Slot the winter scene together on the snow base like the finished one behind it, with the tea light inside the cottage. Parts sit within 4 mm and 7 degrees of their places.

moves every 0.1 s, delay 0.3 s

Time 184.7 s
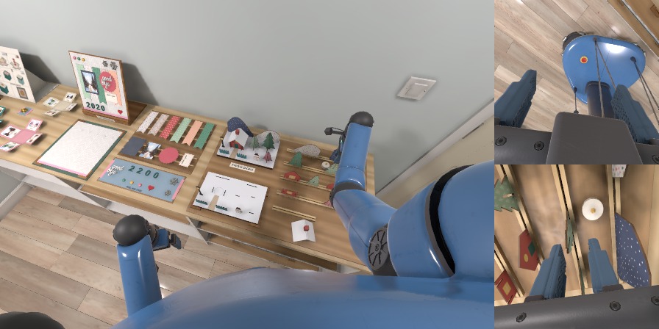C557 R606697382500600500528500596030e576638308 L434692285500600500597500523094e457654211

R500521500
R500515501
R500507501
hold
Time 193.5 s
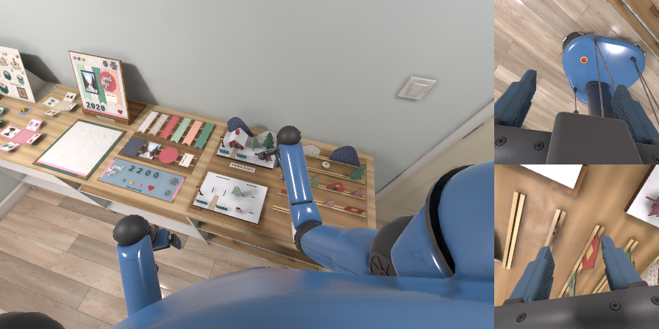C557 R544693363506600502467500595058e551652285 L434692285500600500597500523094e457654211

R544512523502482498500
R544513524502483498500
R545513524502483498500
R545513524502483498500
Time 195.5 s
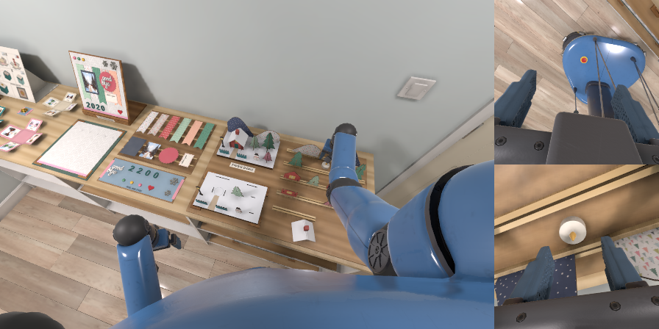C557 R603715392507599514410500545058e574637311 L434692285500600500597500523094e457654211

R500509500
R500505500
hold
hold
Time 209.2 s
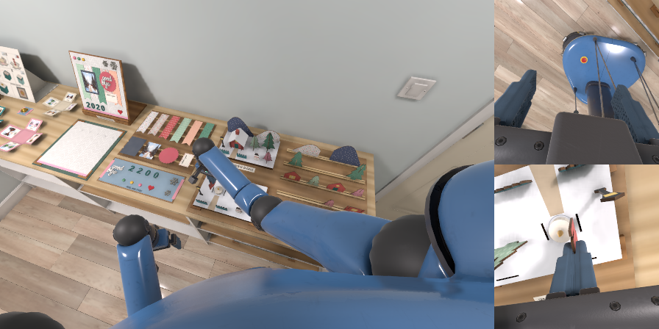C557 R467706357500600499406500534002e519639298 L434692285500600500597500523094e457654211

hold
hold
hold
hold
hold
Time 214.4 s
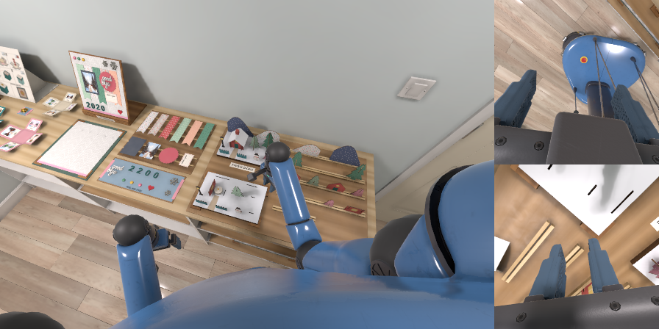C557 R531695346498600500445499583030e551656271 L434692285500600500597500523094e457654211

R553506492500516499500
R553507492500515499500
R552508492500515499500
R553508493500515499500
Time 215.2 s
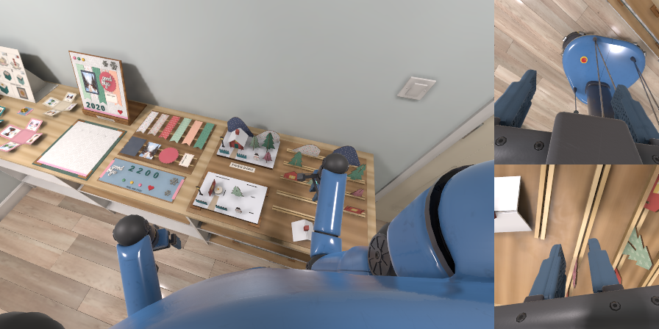C557 R577701339499600500490500599030e557657263 L434692285500600500597500523094e457654211

R550508493500512500500
R547508494500512499500
R540508495499510499500
R531508496500507499500
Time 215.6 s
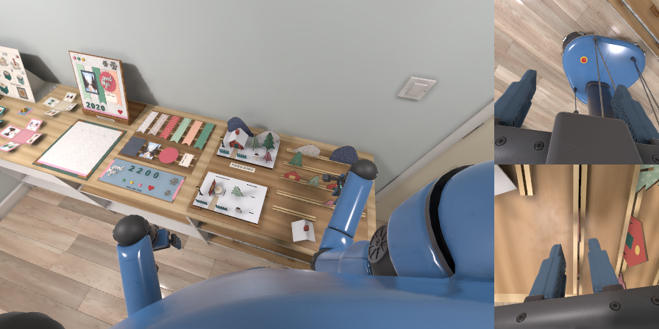C557 R600704336499600500511500599030e561656267 L434692285500600500597500523094e457654211

R520508498500505499500
R511507499500503499500
hold
R501501499
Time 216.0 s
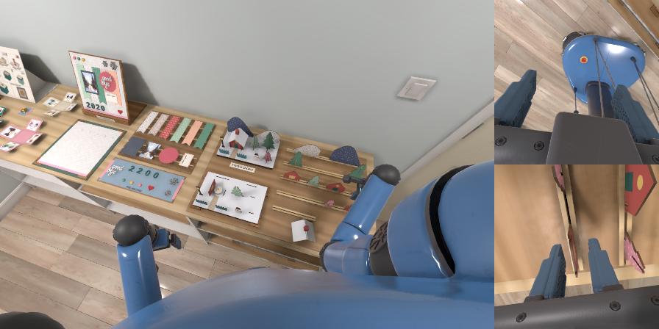C557 R617708333499600500526500597030e567655272 L434692285500600500597500523094e457654211

hold
hold
R499503495
R499507491
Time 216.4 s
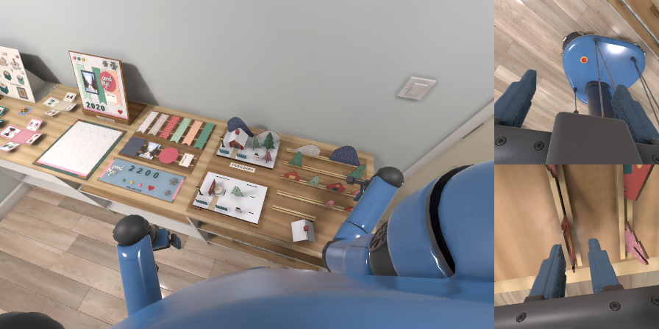C557 R620710333500600500529500596030e568655272 L434692285500600500597500523094e457654211

R500512493
R500515498
R500513500
R500509500
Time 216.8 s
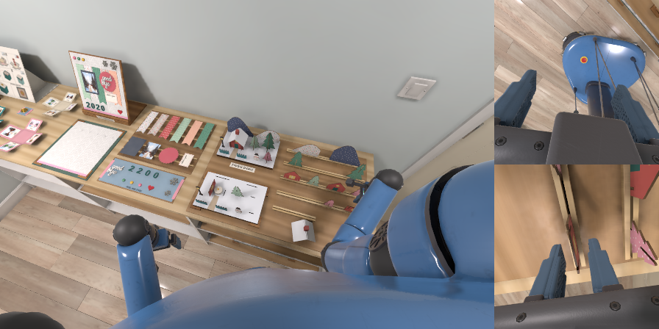C557 R620712331500600500528500596030e567655271 L434692285500600500597500523094e457654211

R500505500
hold
hold
R500499500500500500470
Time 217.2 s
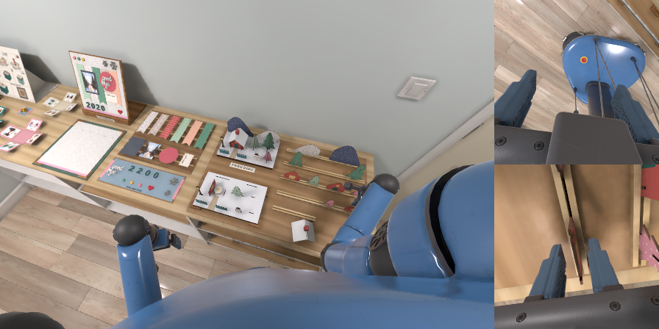C557 R620717330500600500528500596030e567655271 L434692285500600500597500523094e457654211

hold
R500500500
hold
hold
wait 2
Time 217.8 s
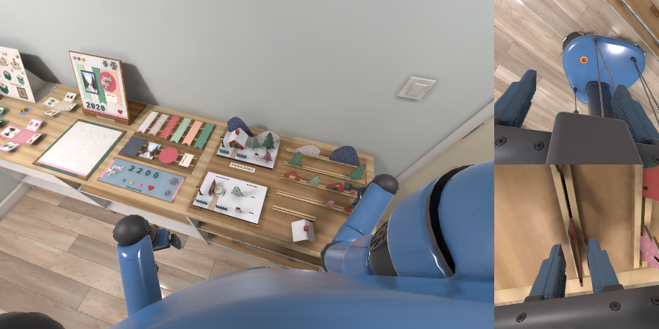C557 R620718330500600500528500596030e567655271 L434692285500600500597500523094e457654211

hold
hold
hold
R500488500
R498476501
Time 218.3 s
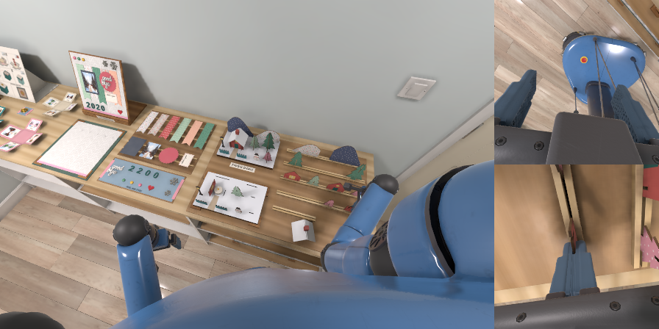C557 R620718330500600500528500596002e567655271 L434692285500600500597500523094e457654211

R490471505
R480471511
R469475518499496500500
R461481524499491500500
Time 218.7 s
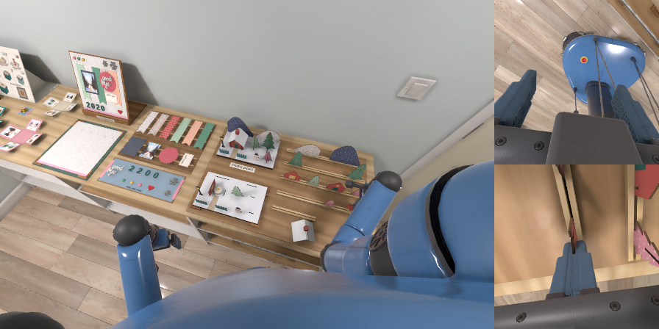C557 R619711331500600500529500596002e567655271 L434692285500600500597500523094e457654211

R457487526500487501500
R455490527500485501500
R454492527500485501500
R453494526501484501500
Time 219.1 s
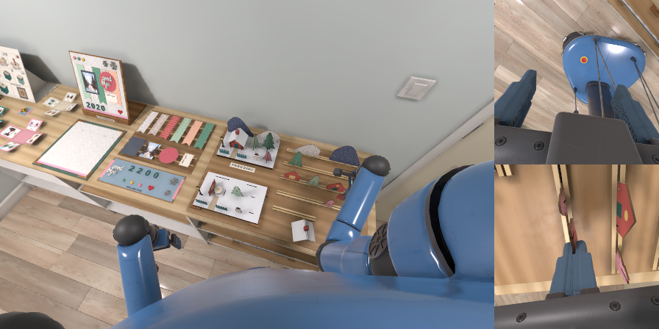C557 R605701339501600499520500598002e564655272 L434692285500600500597500523094e457654211

R453495525501483501500
R452496524500483500500
R451497523500483500500
R451498522500483501500
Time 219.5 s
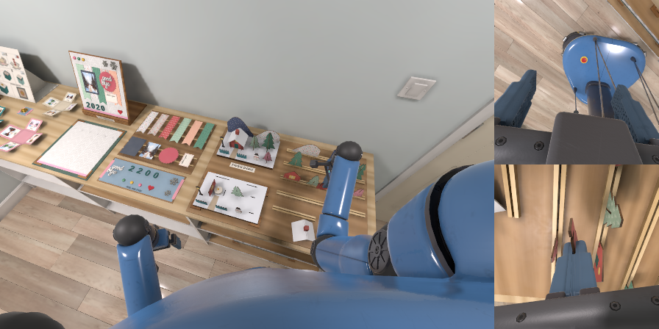C557 R584698351500600500496500600002e561655276 L434692285500600500597500523094e457654211

R450499520500483501500
R450500517501482501500
R449500514501482501500
R448500512500482501500
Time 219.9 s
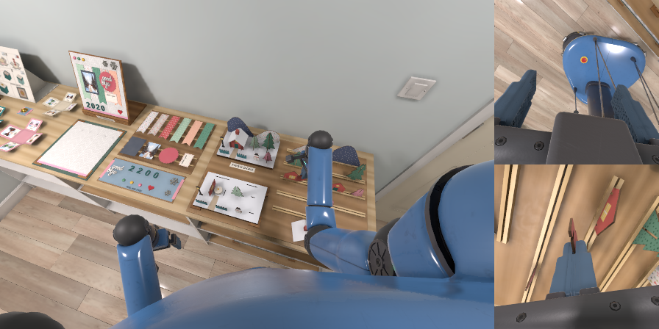C557 R563697360500600499470501595002e558653282 L434692285500600500597500523094e457654211

R447501509500482501500
R447501507500482501500
R447502503500483500500
R447503500500483500500
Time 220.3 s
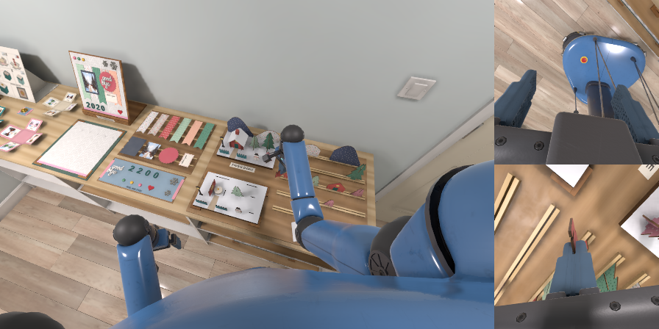C557 R540697366500600500445500583002e552651288 L434692285500600500597500523094e457654211

R448504496500483501500
R448505492500483501500
R449507488500484501500
R450508484500484501500
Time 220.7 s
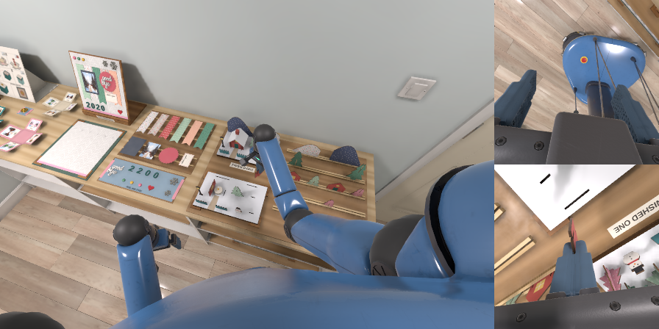C557 R516698367500600499425501566002e544649292 L434692285500600500597500523094e457654211

R454510481500485500500
R459513481501487500500
R468515482500489501500
R477515485500491501500
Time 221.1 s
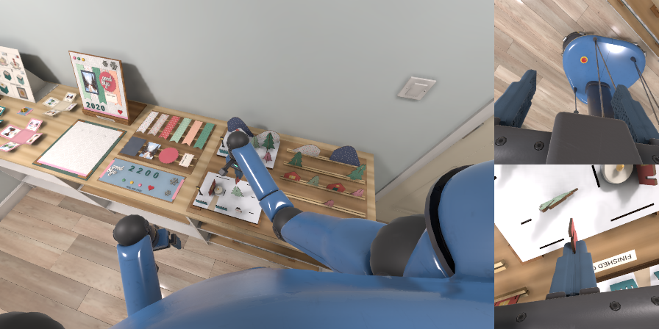C557 R494702361500600499411500545002e535647293 L434692285500600500597500523094e457654211

R487514491500494501500
R494512496500497500500
R499507499
R500502500500499500500
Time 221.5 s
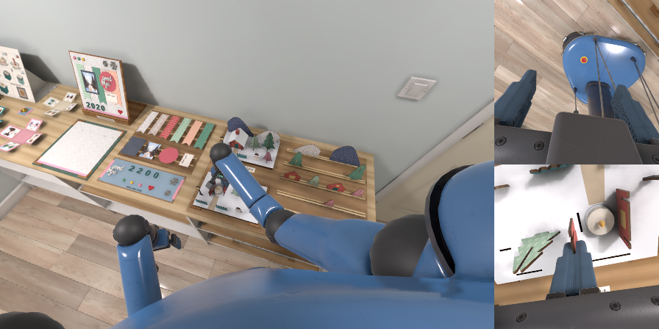C557 R481708354500600500405500530002e530646291 L434692285500600500597500523094e457654211

hold
hold
R498502496498500501500
R497505494497501501500
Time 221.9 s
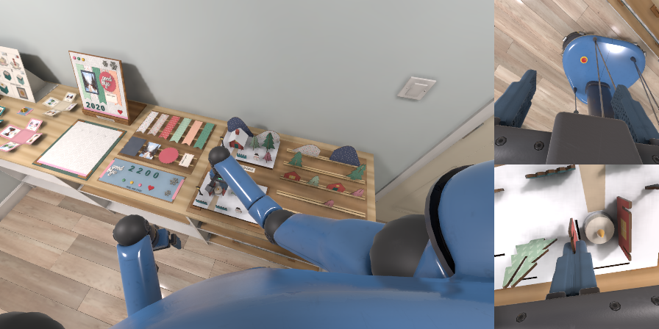C557 R480711353500600500404500528002e529646291 L434692285500600500597500523094e457654211

R498506495498501501500
R499505498
R499503499
R498501500
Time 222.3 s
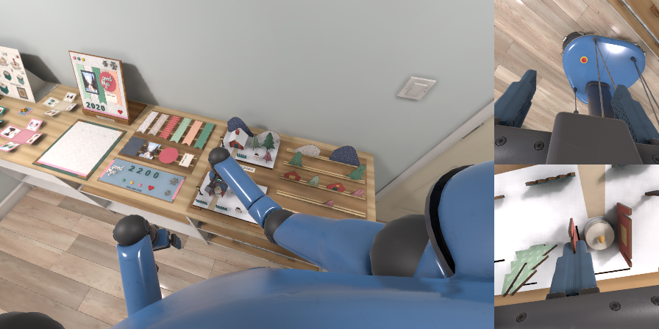C557 R479712352499600497404500529002e529646291 L434692285500600500597500523094e457654211

R497501501
R497501501
R497501501
R497501501
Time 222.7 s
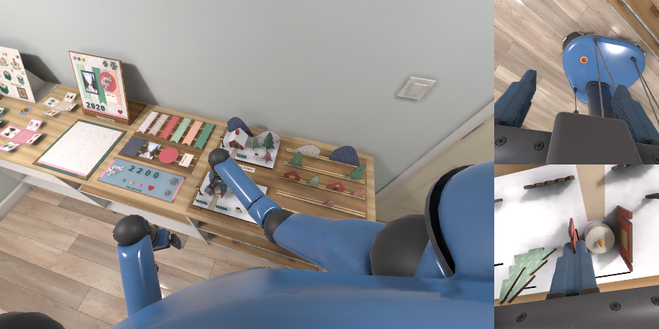C557 R479713352499600497404500529002e528646291 L434692285500600500597500523094e457654211

R499502500501500500500
R501504499503500500500
R501507499
R501507499502500500500
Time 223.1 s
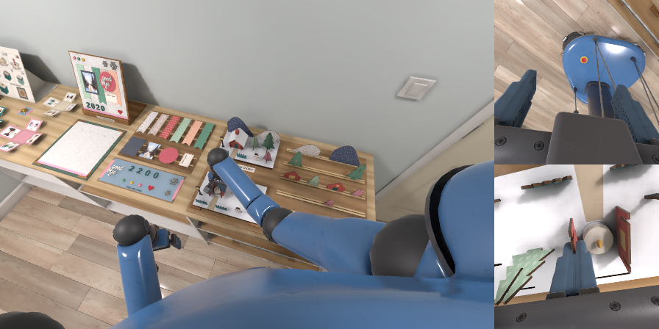C557 R478714352499600496404501529002e527645292 L434692285500600500597500523094e457654211

R501504500
hold
hold
hold
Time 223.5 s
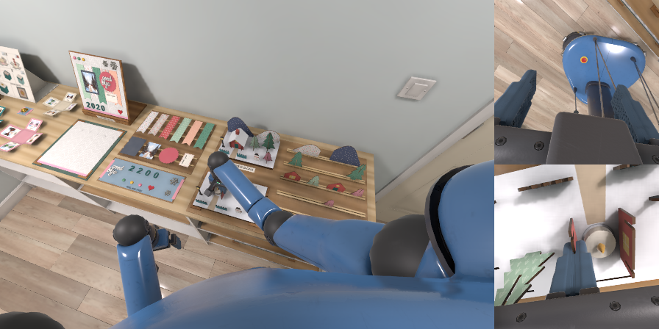C557 R479716351499600500404499529002e529646290 L434692285500600500597500523094e457654211

hold
hold
hold
hold
R501501500500500500516
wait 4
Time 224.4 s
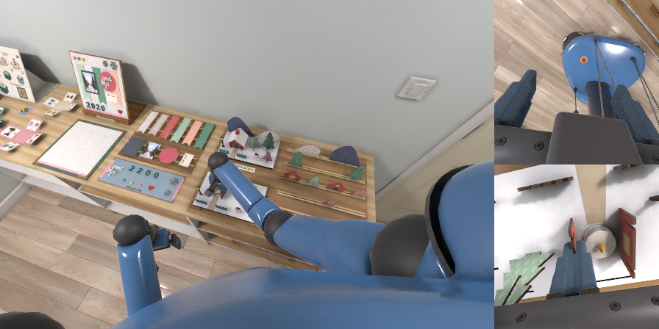C557 R479716351499600500404499529002e529647290 L434692285500600500597500523094e457654211

hold
R499492500
R500481500
R502470500500504500500
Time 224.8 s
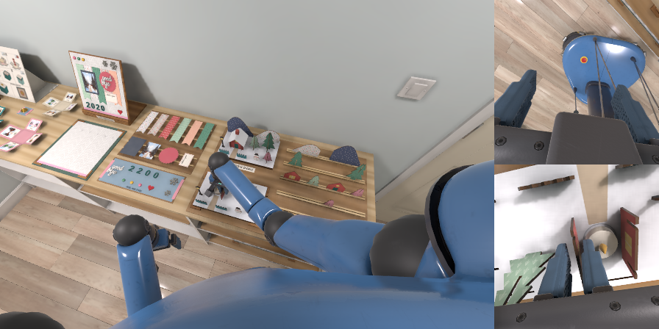C557 R479717351499600500404499529018e529647290 L434692285500600500597500523094e457654211

R504462500499511500500
R510461503499516499512
R521467506500518499500
R530477508500519500500
